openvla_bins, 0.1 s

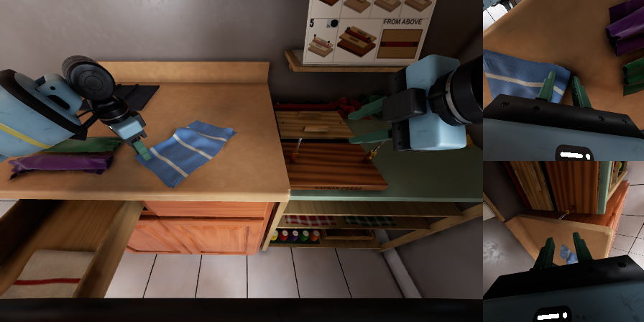R 223 -64 308, -20 6 98, -1 100 -7, 37. L -289 -23 471, 5 67 74, -77 -45 45, 31. Base. Head 0 49. Camera 1256, 0 -66 -75

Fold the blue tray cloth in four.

128 128 128 128 128 128 85 128 129 129 128 128 128 72 128 128 128 128 128
